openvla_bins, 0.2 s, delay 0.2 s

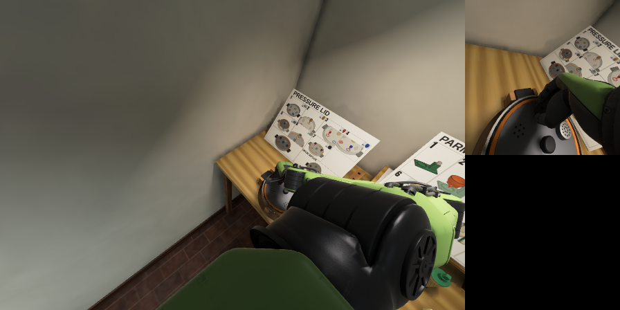R 201 104 789, 0 58 82, 15 -81 57, 19, tips 14 29 124, 24 62 125, 6 63 125, -10 41 58. Base. Head -37 54. Camera 785, 0 -58 -81

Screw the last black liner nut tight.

128 128 128 127 170 188 12 128 128 128 128 128 128 128 128 128 128 128 128 128 128 128 128 128
